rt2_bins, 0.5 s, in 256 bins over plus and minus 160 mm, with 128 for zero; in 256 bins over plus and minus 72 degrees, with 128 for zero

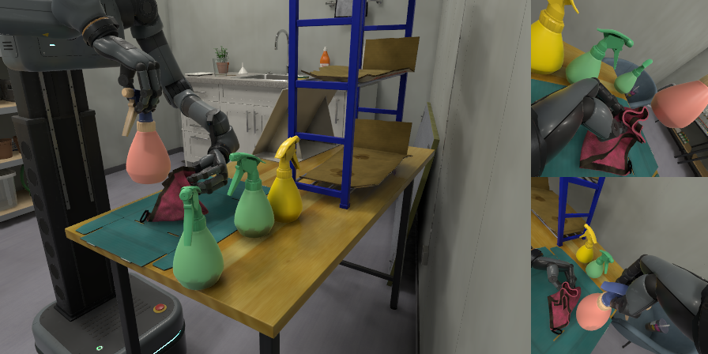R 487 -79 299, -3 5 -100, 94 35 -1, 11, tips 16 29 123, 24 57 125, 6 56 125, -13 53 120. L 480 31 99, -16 -96 -23, -98 12 16, 2, tips 14 -29 123, 24 -47 124, 6 -48 125, -12 -45 120. Base. Camera 1148 -534 413, -58 75 -34, 79 61 -1

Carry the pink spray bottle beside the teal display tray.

0 128 128 142 128 128 106 255 129 129 128 128 127 128 128 128 128 128 128 128 122 130 126 123 131 131 255 128 128 128 128 128 128 128 128 128 128 128 128 128 128 128
